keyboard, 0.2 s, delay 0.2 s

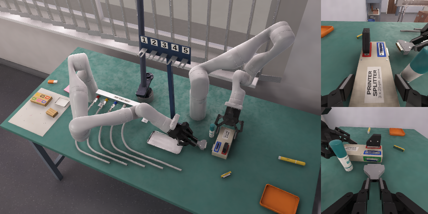R 75 1306 861, 80 53 -28, -33 0 -94, 19. L 251 1316 902, -33 57 -75, -91 0 40, 85. Camera 2147, -6 76 64, 100 7 0

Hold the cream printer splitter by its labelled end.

R> x19 L> d1 x40
